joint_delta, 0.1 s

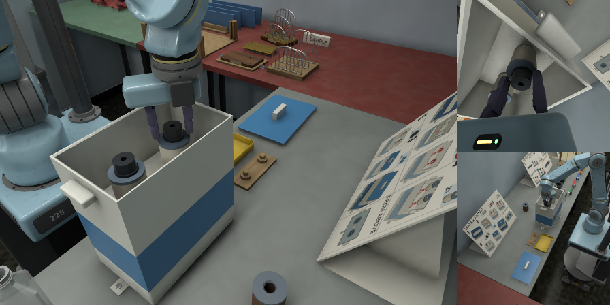R joints 13 13 36 118 -26 60 49, 434 120 233, 0 0 -100, 61 79 0, 41. Torso joints 456. Camera 756 -162 516, -50 60 -63, 78 63 -2

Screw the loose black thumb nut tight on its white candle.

R558502576510480503259501
